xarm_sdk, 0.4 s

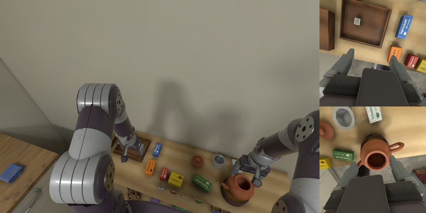R 388 -261 181, -1 0 -100, 0 -100 0, 84. L 384 281 149, 21 7 -97, -1 -100 -7, 94. Base. Camera 20 23 868, 69 21 -69, 29 -96 0
right.set_servo_cartesian([387.7, -260.7, 180.7, 179.8, 0.5, 0.0])
right.set_gripper_position(762)
left.set_servo_cartesian([384.1, 280.6, 149.4, -175.7, -12.2, -1.2])
left.set_gripper_position(850)
base.move(0.0, 0.0, 0.0)

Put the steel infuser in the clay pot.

right.set_servo_cartesian([460.0, -217.2, 169.5, 179.9, 0.6, 0.0])
right.set_gripper_position(834)
left.set_servo_cartesian([384.9, 281.1, 148.9, -175.7, -12.1, -1.2])
base.move(0.0, 0.2, 0.0)
